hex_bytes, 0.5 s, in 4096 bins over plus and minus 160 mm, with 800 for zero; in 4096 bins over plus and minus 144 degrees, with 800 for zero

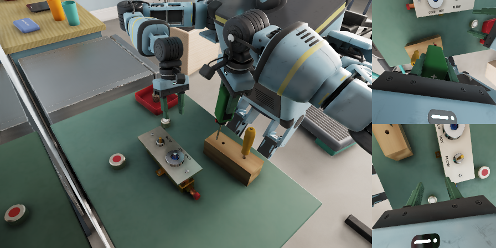R -31 543 619, 8 93 -35, -80 -15 -58, 53. L 117 408 511, -4 99 12, -29 -13 95, 42. Base. Camera 1517, 1 69 72, 100 -2 0

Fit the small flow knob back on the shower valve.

38D6C49FD86D7197FE8496AE91985886181969FBA9800800800
